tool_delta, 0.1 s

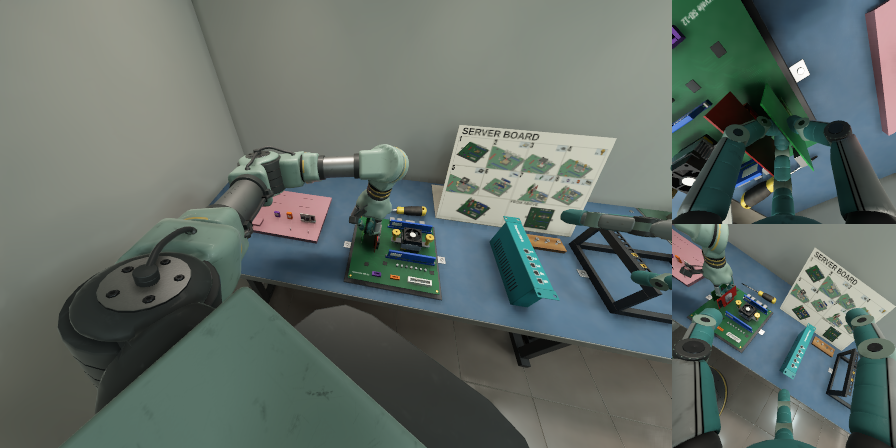R 368 203 184, -6 60 80, 99 11 -1, 142, tips 0 -82 147, 71 41 147, -71 41 147. L 93 518 448, -8 99 7, -97 -10 21, 2, tips 0 12 145, 4 -6 143, -5 -6 143. Base. Head 38 48. Camera 576, 0 74 67, 100 0 0

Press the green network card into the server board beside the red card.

R501500502500500500500 L502502506500502500546t500464471i464524456m536524456 B500500500
